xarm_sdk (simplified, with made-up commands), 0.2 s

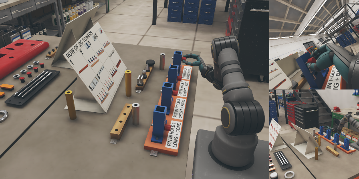R 276 -510 986, 100 0 2, -1 -94 34, 19, tips 12 23 104, 18 55 105, 3 55 105. Base. Camera 220 636 1521, 23 -81 -54, -96 -27 0
arm.set_servo_cartesian([275.6, -509.8, 986.0, 85.8, -70.1, 93.7])
arm.set_gripper_position(199)
arm.move_thumb(12.4, 23.3, 104.2)
arm.move_index(17.9, 54.5, 105.1)
arm.move_middle(2.8, 55.1, 105.1)
base.move(0.0, 0.0, 0.0)

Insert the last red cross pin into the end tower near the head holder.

arm.set_servo_cartesian([264.6, -510.6, 990.2, 91.2, -69.8, 88.9])
arm.set_gripper_position(332)
arm.move_thumb(12.4, 14.8, 104.2)
arm.move_index(17.9, 63.0, 105.1)
arm.move_middle(2.8, 63.6, 105.0)
base.move(0.0, 0.1, 0.0)
